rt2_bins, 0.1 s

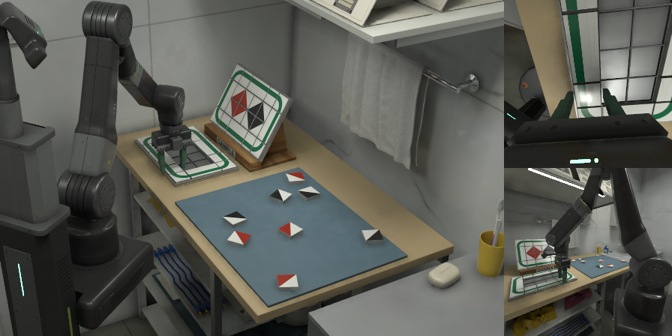R 465 -17 24, 0 1 -100, 81 -59 0, 55. Base. Camera -1330 -1089 1215, 79 36 -50, 42 -91 2

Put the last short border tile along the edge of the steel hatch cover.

0 128 128 128 128 128 128 120 128 128 128
